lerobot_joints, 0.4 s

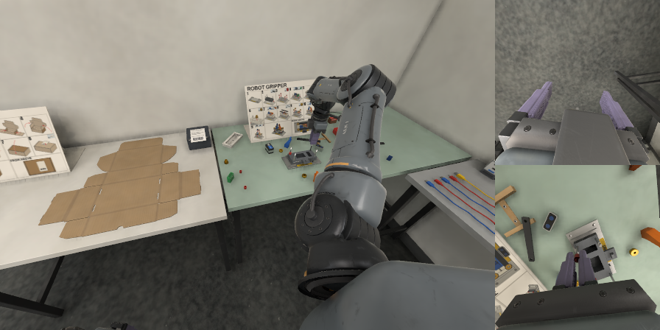R joints 41 122 -101 59 -50 47 37, -73 -853 898, 0 0 -100, -9 100 0, 11. L joints 27 -12 -37 83 18 -113 22, 488 -49 775, 0 0 -100, 0 -100 0, 94. Torso joints 310. Base. Head -84 44. Camera 169 -82 1448, 8 -72 -69, -99 -10 0
{"right_j1.pos": 41.2, "right_j2.pos": 121.5, "right_j3.pos": -100.9, "right_j4.pos": 58.9, "right_j5.pos": -49.9, "right_j6.pos": 46.6, "right_j7.pos": 37.1, "right_grip.pos": 12, "left_j1.pos": 27.3, "left_j2.pos": -12.5, "left_j3.pos": -37.1, "left_j4.pos": 83.3, "left_j5.pos": 18.0, "left_j6.pos": -113.4, "left_j7.pos": 21.6, "left_grip.pos": 100, "t1.pos": 310.5, "forward.pos": 0.0, "left.pos": 0.0, "turn_left.pos": 0.0, "pan.pos": -84.0, "tilt.pos": 43.9}

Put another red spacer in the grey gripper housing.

{"right_j1.pos": 42.6, "right_j2.pos": 120.8, "right_j3.pos": -102.2, "right_j4.pos": 58.7, "right_j5.pos": -49.2, "right_j6.pos": 45.7, "right_j7.pos": 37.5, "right_grip.pos": 0, "left_j1.pos": 27.3, "left_j2.pos": -12.5, "left_j3.pos": -37.1, "left_j4.pos": 83.3, "left_j5.pos": 18.0, "left_j6.pos": -113.4, "left_j7.pos": 21.7, "left_grip.pos": 100, "t1.pos": 310.5, "forward.pos": -0.1, "left.pos": 0.0, "turn_left.pos": 0.0, "pan.pos": -84.0, "tilt.pos": 43.9}
